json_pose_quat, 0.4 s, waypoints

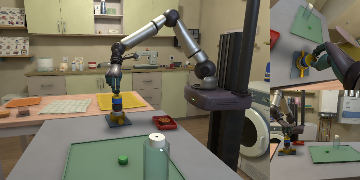R 557 68 987, 0 0 -100, 22 98 0, 21, tips 15 28 124, 24 63 125, 6 65 125, -10 43 56, -22 41 51. Base. Camera 549 941 1187, -9 -97 -22, -100 10 0
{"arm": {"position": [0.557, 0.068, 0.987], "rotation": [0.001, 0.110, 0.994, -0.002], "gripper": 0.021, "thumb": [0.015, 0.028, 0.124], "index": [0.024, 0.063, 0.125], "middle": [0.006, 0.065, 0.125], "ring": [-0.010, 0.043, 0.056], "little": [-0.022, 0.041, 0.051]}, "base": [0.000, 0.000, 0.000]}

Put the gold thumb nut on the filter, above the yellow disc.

{"arm": {"position": [0.557, 0.068, 0.988], "rotation": [0.001, 0.110, 0.994, -0.003], "gripper": 0.006, "thumb": [0.016, 0.047, 0.118], "index": [0.022, 0.054, 0.122], "middle": [0.006, 0.054, 0.121], "little": [-0.021, 0.041, 0.051]}}
